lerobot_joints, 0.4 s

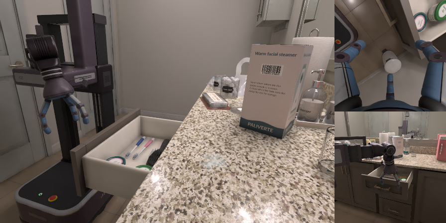R joints -50 37 40 10 -78 20, 381 461 169, 0 26 -97, 87 47 13, 120, tips 0 -68 146, 59 34 147, -59 34 147. Torso joints 631. Camera 846 956 421, -90 -29 -33, -31 95 2
{"j1.pos": -50.2, "j2.pos": 36.9, "j3.pos": 39.7, "j4.pos": 9.6, "j5.pos": -78.4, "j6.pos": 19.8, "grip.pos": 84, "thumb_x.pos": 0.0, "thumb_y.pos": -68.1, "thumb_z.pos": 146.5, "index_x.pos": 58.9, "index_y.pos": 33.9, "index_z.pos": 146.8, "middle_x.pos": -58.9, "middle_y.pos": 33.9, "middle_z.pos": 146.5, "t1.pos": 630.8}

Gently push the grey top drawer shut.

{"j1.pos": -50.3, "j2.pos": 36.7, "j3.pos": 39.5, "j4.pos": 9.5, "j5.pos": -78.4, "j6.pos": 19.9, "grip.pos": 85, "thumb_x.pos": 0.0, "thumb_y.pos": -68.3, "thumb_z.pos": 146.4, "index_x.pos": 58.8, "index_y.pos": 33.8, "index_z.pos": 146.7, "middle_x.pos": -59.3, "middle_y.pos": 34.0, "middle_z.pos": 146.5, "t1.pos": 616.5}
